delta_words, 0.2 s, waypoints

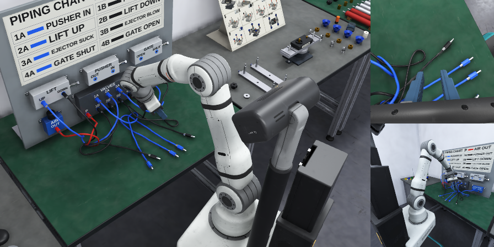R -43 1101 1198, 44 87 21, 43 1 -90, 28. Base. Camera 1222, 3 69 72, 100 -4 0

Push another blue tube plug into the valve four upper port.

R right 22 down 12 near 13 cw 16 B500500500
